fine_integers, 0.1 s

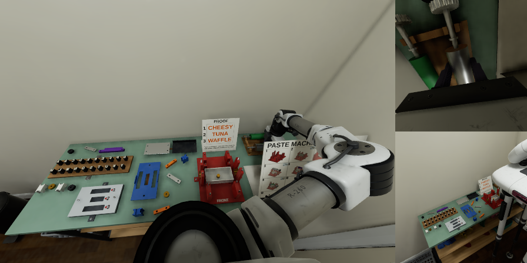R 672 -441 39, 0 0 -100, -100 1 0, 43. Base. Camera 249 -6 655, 68 -5 -73, -8 -100 0
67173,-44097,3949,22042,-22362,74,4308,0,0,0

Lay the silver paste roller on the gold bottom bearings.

67174,-44098,5049,22047,-22353,60,3375,-23,11,0
